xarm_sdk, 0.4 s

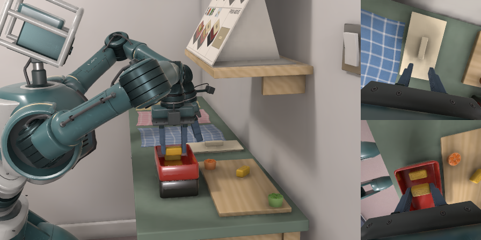R 374 -90 893, 0 1 -100, 100 -4 0, 44. L 494 162 850, 25 -1 -97, -5 -100 0, 39. Base. Camera 193 -1305 1281, 16 96 -24, 99 -17 -2
right.set_servo_cartesian([374.4, -90.0, 892.6, -180.0, -0.3, 87.7])
right.set_gripper_position(343)
left.set_servo_cartesian([494.2, 162.0, 850.2, 180.0, -14.6, -2.6])
left.set_gripper_position(305)
base.move(0.0, 0.0, 0.0)

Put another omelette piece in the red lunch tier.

right.set_servo_cartesian([374.4, -90.0, 872.1, -180.1, -0.4, 87.7])
right.set_gripper_position(333)
base.move(-0.2, 0.0, 0.0)
